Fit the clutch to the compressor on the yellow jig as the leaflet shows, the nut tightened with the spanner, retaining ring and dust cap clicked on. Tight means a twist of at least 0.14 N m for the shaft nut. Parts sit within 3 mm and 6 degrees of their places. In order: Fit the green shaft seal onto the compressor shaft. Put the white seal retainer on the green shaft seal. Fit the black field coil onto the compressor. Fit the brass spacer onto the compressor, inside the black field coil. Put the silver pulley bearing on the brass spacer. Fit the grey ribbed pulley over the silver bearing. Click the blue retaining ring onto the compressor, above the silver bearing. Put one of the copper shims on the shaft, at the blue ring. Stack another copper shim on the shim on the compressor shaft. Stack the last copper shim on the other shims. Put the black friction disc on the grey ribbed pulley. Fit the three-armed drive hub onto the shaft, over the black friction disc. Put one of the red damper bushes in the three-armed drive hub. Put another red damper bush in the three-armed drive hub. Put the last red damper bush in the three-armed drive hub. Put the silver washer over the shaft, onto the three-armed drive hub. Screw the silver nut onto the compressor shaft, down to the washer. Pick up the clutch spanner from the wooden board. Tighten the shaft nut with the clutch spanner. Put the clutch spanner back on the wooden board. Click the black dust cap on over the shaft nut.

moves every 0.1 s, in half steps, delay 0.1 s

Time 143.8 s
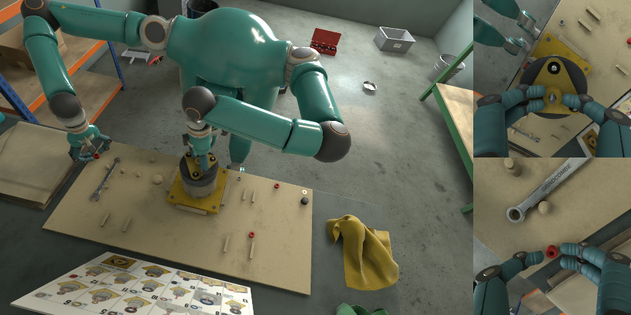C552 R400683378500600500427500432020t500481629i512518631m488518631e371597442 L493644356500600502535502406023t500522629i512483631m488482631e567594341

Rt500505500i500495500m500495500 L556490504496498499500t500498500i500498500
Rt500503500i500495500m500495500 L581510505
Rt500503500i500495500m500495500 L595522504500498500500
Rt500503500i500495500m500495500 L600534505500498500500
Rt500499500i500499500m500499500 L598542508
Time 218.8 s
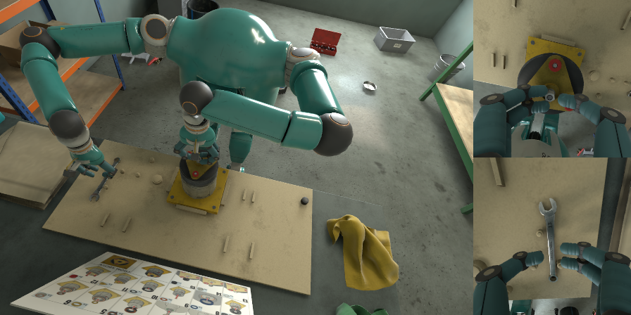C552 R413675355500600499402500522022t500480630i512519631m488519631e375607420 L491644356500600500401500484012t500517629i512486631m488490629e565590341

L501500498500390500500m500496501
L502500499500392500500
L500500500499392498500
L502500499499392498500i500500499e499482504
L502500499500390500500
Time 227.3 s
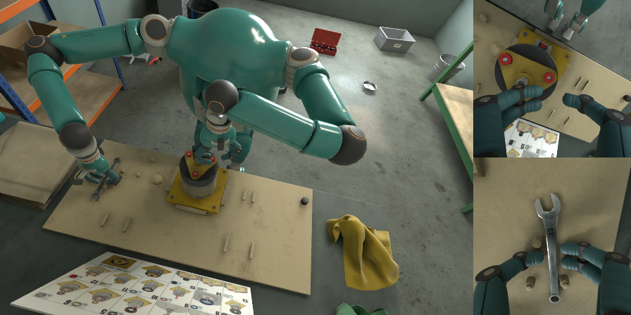C552 R414686355499600500402499522022t500480630i512519631m488519631e376612418 L510643354500600500595500530028t500523630i512478631m488478630e583598342

L600526491499444498500
L601528490501444498500
L599530489500446500500
L598534491500446500500
L598536491499446498500
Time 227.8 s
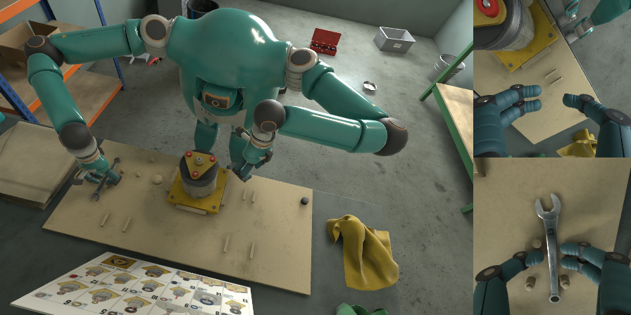C552 R414686355499600500402499522022t500480630i512519631m488519631e376612418 L537650351499600500568500573029t500523629i512478631m488478630e612599355

L595538490501448498500
L595542490500448500500e576476579
L593544490500450500500
L594546492500450500500
L591550491500450500500
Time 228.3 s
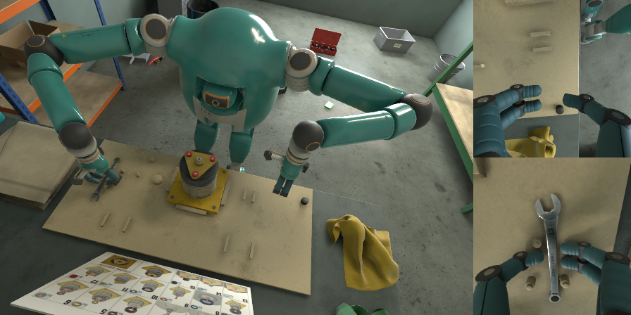C552 R414686355499600500402499522022t500480630i512519631m488519631e376612418 L562662348500600500526500597029t500523629i512477631m488478630e632594375

L589550490499452498500
L581546492499456498500
L567540494500462500500
L549530496500474500500
L530520497500484500500
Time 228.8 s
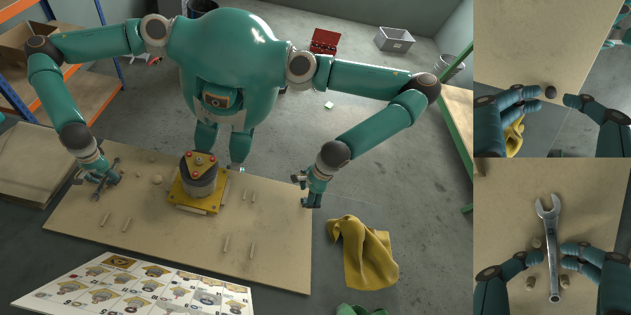C552 R414686355499600500402499522022t500480630i512519631m488519631e376612418 L582674346500600501489499599029t500523629i512477631m488478630e638588388

L514510498
L504504499499498498500
hold
hold
hold
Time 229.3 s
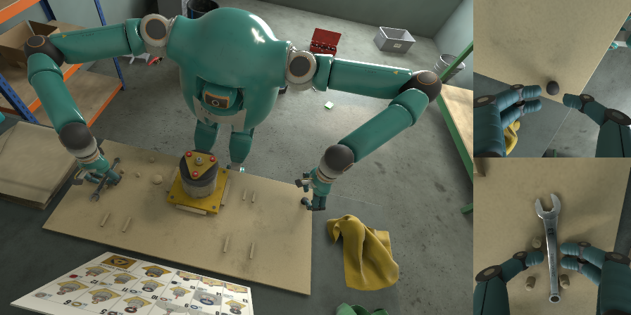C552 R414686355499600500402499522022t500480630i512519631m488519631e376612418 L584675346500600500486500599029t500523629i512477631m488478630e638588389

hold
R500502500
hold
R500504500
hold
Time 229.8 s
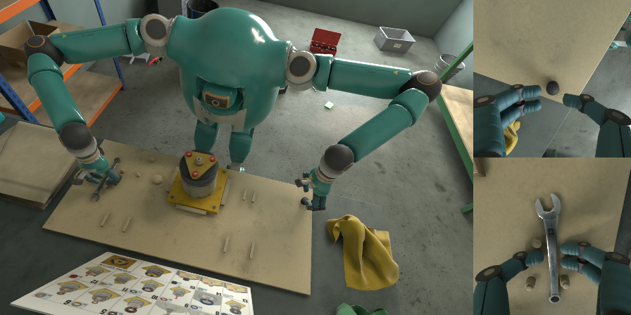C552 R414686355499600500402499522022t500480629i512519631m488519631e376612418 L584675346500600500486500599029t500523629i512477631m488478630e638588388

Rt500503500i500497500m500497500
Rt500506500i500495500m500495500
Ri500495500m500495500
Ri500495500m500495500
Rt500502500i500495500m500495500
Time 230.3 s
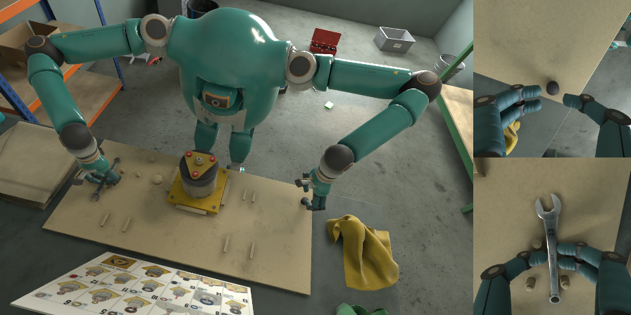C552 R414686355499600500402499522011t500486629i512514631m488514630e376612418 L584675346500600500486500599029t500523629i512477631m488478630e638588388

Rt500502500i500495500m500495500
Rt500499500i500499500m500499500
R501502502t500501498i500498498m500499498
hold
Rt500504499i500497499m500497499
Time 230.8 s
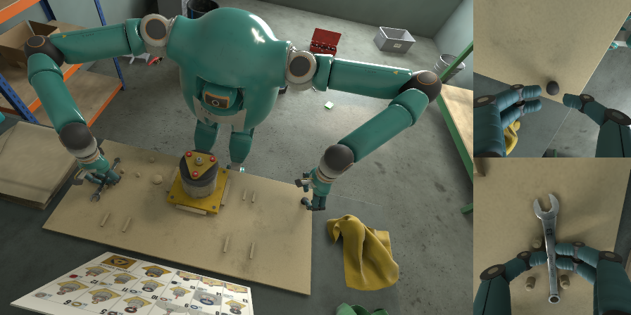C552 R414686355499600500402499522010t500485628i512512630m488512630e376612418 L584675346500600500486500599029t500523629i512477631m488478630e638588388

Rm500498500
hold
hold
hold
R498502501
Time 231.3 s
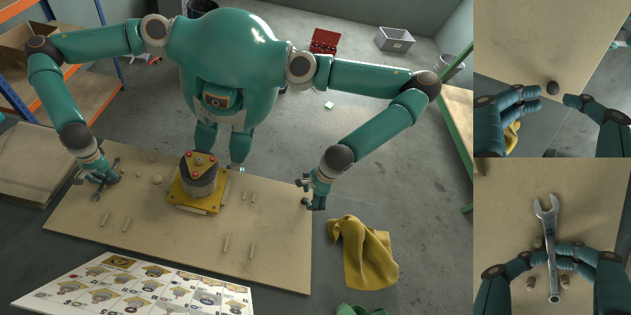C552 R414686355499600500402499522009t500486629i512512631m488512630e376612418 L584675346500600500486500599029t500523629i512477631m488478630e638588389

hold
hold
R498500501
R498498501
R500496500
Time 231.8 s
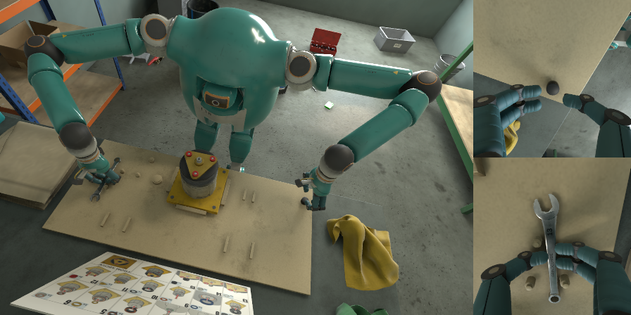C552 R414685355499600500402499522008t500486629i512512630m488512630e376612418 L584675346500600500486500599029t500523629i512477631m488478630e638588388

R500496500
R500494500
R500494500t500503498m500497499
R500494500i500496498
R499494498
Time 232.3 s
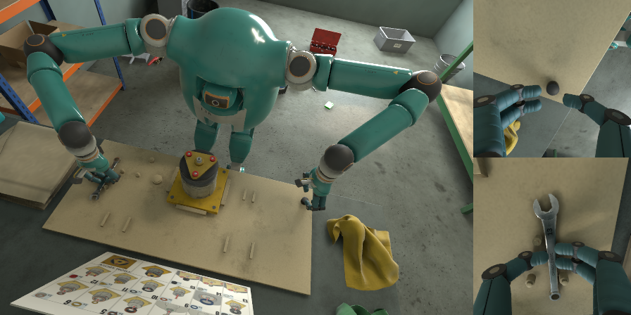C552 R414684355499600500402499522008t500487629i512511631m488512631e376611418 L584675346500600500486500599029t500523629i512477631m488478630e638588388

Rt500505497i500495498m500496498
hold
hold
R504478501500498500500t500506496i500494497m500495497
R508458500499492498500
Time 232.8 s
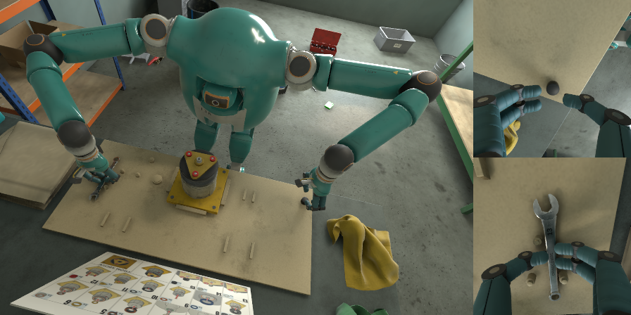C552 R414682355499600500402499521008t500487629i512511631m488511631e376610418 L584675346500600500486500599029t500523629i512477631m488478630e638588388

R516454497499482498500t500507496i500493496m500494497
R526462496500472500500
R538464495502464499500t500508496i500492496m500493497
R543464495502458499500
R544462495500456500500t500509495m500492496
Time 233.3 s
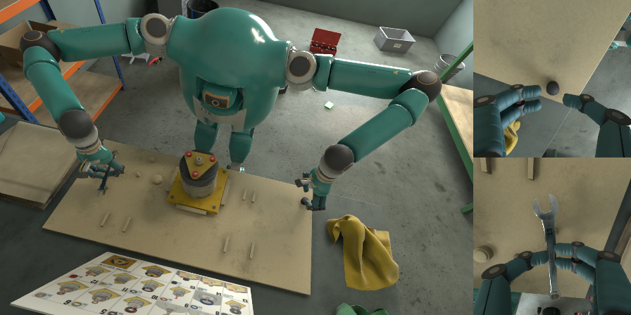C552 R422671354500600500400500494007t500487629i512511631m488511631e377607414 L584675346500600500486500599029t500523629i512477631m488478630e638588388

R544462493500456500500t500510494i500491495
R544464493500454500500
R542466494500454500500i500490494m500491494
R542466494500456500500
R544466495500456500500
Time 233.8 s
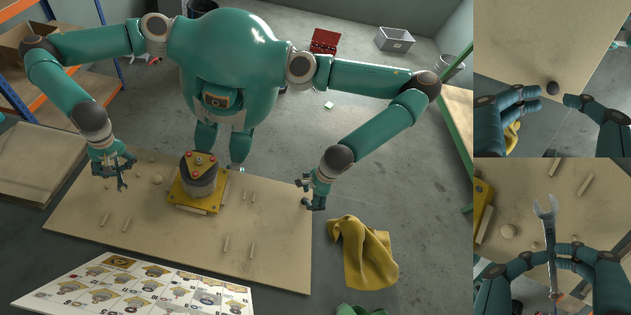C552 R433661352500600500411499454007t500487629i512511631m488511631e381606406 L584675346500600500486500599029t500523629i512477631m488478630e638588388

R544468495502456499500
R544470493502456499500
R542470494500456500500e524486468
R542470494500456500500
R544470493499456498500
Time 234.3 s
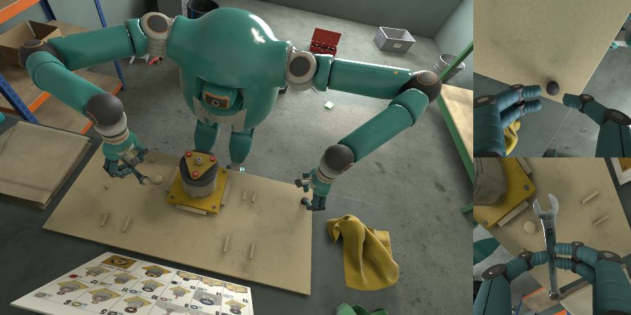C552 R445653350499600500438500422007t500487629i512511631m488511631e387603397 L584675346500600500486500599029t500523629i512477631m488478630e638588388

R544472493499456498500
R544472493500456500500
R544472493500456500500
R543472495500456500500
R543472495500456500500
